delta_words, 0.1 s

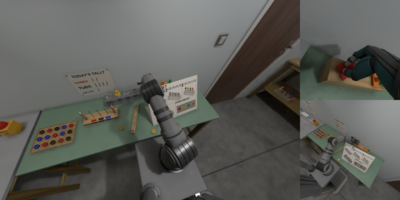R -16 668 659, 1 100 0, 9 0 100, 8, tips 14 31 103, 18 50 104, 3 52 105. Base. Camera 758, 0 80 60, 100 0 0

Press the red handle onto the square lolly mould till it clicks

R up 23 close 8t501512496i499493498m500495498 B500500500
